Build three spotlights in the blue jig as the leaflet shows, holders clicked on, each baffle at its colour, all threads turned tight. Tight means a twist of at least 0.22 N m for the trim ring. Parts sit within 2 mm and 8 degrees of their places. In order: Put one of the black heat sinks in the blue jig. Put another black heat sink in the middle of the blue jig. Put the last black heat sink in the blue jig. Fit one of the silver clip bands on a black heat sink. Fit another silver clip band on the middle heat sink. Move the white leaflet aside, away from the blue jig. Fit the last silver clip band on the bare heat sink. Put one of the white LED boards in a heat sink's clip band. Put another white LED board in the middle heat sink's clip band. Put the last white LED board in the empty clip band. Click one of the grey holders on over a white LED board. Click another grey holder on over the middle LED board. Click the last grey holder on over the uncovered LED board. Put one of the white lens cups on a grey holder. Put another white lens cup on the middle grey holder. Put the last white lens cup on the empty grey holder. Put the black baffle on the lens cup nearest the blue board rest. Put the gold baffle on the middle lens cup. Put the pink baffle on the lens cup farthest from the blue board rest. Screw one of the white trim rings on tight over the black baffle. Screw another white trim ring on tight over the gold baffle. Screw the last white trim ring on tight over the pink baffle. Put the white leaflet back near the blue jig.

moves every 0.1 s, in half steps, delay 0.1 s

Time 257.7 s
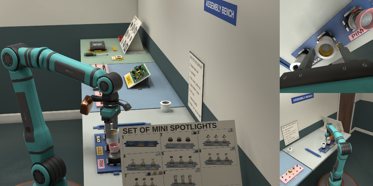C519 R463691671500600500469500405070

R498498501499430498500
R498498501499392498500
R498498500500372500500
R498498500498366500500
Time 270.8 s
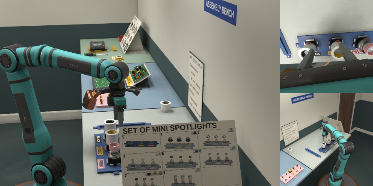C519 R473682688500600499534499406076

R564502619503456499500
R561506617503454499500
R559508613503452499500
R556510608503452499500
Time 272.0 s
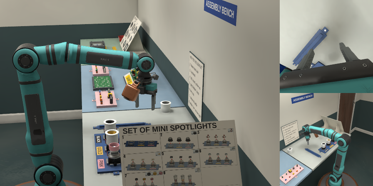C519 R502687743500600499593500462076

R554514605502452499500
R558514607502452499500
R561514611502452500500
R563514615502454500500
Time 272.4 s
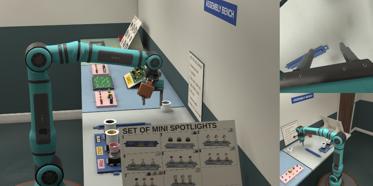C519 R511690758500600500599500487076

R562516618502456500500
R562516620502460500500
R560516612502466498500
R555514602502474498500
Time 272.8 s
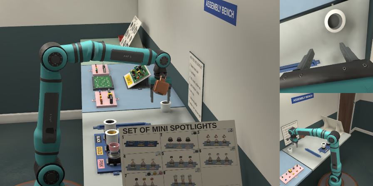C519 R522692779499600500599501512076

R541512577
R529508554
R514504530
hold
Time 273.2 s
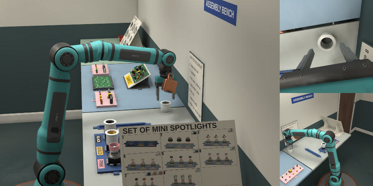C519 R529695792500600500598500521076

hold
hold
R498496498500498500500
hold
hold
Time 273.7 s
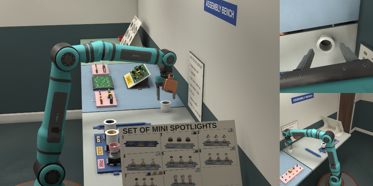C519 R530695793500600500598500521076

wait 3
R498498498
hold
hold
R498508500
R496520499
R496530499
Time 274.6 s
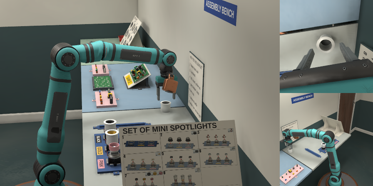C519 R530695792500600500598500522076

R496532499
R496528499
R498522500
R498512500
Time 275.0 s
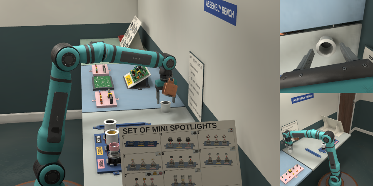C519 R529701793500600500598500522076

hold
hold
R498498498500500500475
hold
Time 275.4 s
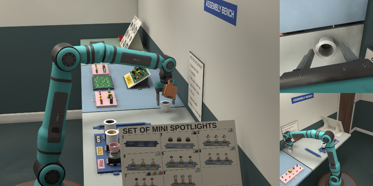C519 R529703793500600500598500522076

hold
hold
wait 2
R498478498500500500504
R495458493500498500500
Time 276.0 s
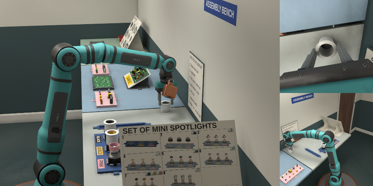C519 R529703793500600500598500522058

R487430475500490500500
R478414450500480500500
R467414422500466500500
R459428399500452500500
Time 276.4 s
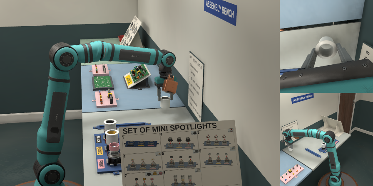C519 R528693789500600500596500527059

R453444387500440500500
R449456380500432500500
R448466378500424500500
R447470376498420499500
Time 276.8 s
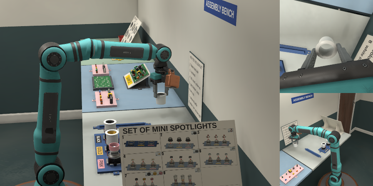C519 R521683771499600501582500557059

R447474376498414499500
R447476376499410499500
R448480378499408498500
R450482380500406500500
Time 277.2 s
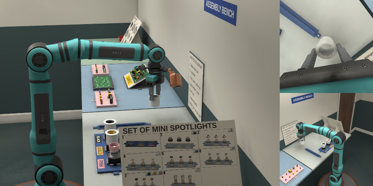C519 R512678750500600501544500590059

R451484384500406500500
R451486385500406500500
R450486386498406498500
R450486386498406498500
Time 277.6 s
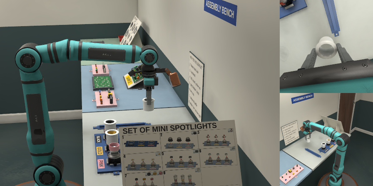C519 R502676727500600501482499598059

R450488386498406500500
R451490387500406500500
R451490386499406502500
R450490383499406502500
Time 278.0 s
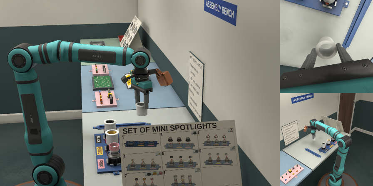C519 R495674710500600501438500578059

R450490380497406500500
R448490378497408500500
R448492376498410501500
R446494375498412501500
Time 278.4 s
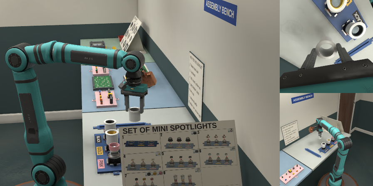C519 R485673686501600501403500526059

R446496374498418500500
R446498375498422500500
R448502375498430502500
R449504375498436502500
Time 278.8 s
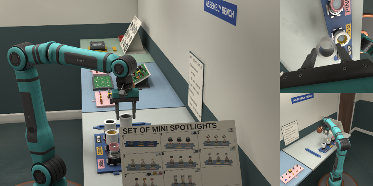C519 R476672665501600501403501477059

R451510383498450501500
R455514396497462501500
R466520423497478501500
R479522452
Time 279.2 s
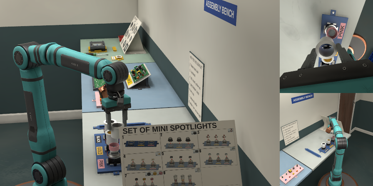C519 R468674645500600501414501449059

R488516477
R495506492
hold
hold
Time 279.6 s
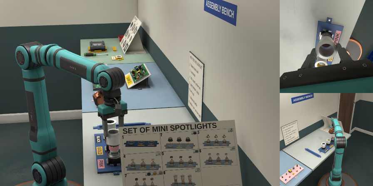C519 R467677641500600500415500447059

hold
hold
R498498503
hold
hold
R498496503
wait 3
R497502501
